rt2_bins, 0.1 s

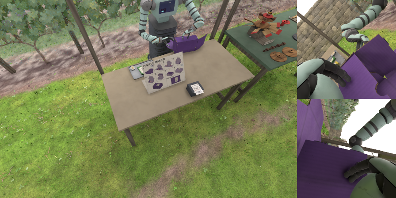R 428 -55 885, 65 63 -43, -49 78 40, 64, tips 13 1 105, 17 78 106, 3 77 105. L 490 83 962, 0 -12 -99, 4 99 -12, 44, tips 16 -11 105, 18 -67 106, 3 -67 105. Base. Camera 1732 -687 1964, -51 13 -85, 29 96 -3

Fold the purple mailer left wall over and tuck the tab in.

0 131 138 125 128 116 129 52 128 128 128 128 128 128 128 128 128 128 128 128 128 128 128 116 128 128 128 128 128 128 128 128 128 128 128 128
